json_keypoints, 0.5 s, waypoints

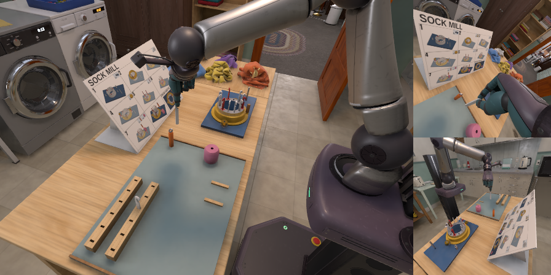R 588 29 246, 1 -2 -100, 57 -82 2, 0, tips 15 40 124, 16 54 126, 7 45 63, -10 42 56, -22 42 51. Base. Camera 286 516 624, 28 -69 -67, -90 -43 7
{"arm": {"points": [586.7, 30.7, 365.7, 582.6, 37.0, 245.5, 594.0, 20.7, 245.9], "thumb": [15.3, 39.8, 124.4], "index": [16.2, 54.0, 125.8], "middle": [6.6, 45.3, 62.5], "ring": [-9.8, 42.2, 56.1], "little": [-22.2, 41.9, 50.9]}, "base": [0.0, 0.0, 0.000]}

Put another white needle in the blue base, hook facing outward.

{"arm": {"points": [545.5, -175.5, 405.9, 541.3, -173.4, 285.6, 559.9, -181.1, 286.5], "thumb": [16.9, 48.8, 121.4], "index": [17.5, 44.2, 122.3], "middle": [6.6, 44.6, 62.7], "ring": [-9.9, 42.4, 55.7], "little": [-21.7, 41.3, 50.6]}, "base": [0.0, 0.1, 0.000]}
